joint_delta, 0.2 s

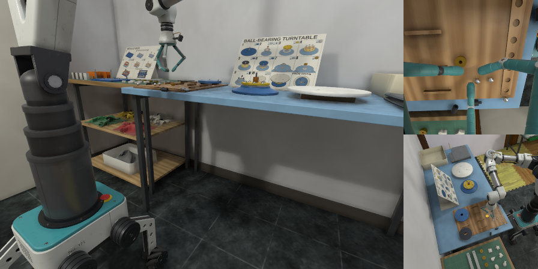R joints 109 26 -103 114 96 -80 -62, 541 -6 838, 0 -1 -100, -85 53 0, 28, tips 0 -20 167, 18 10 167, -17 10 167. Torso joints 246. Base. Camera -245 -678 879, 81 49 -33, 52 -85 2

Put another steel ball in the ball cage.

R471441496479476518525499t500500500i500500500m501500500 B500500500
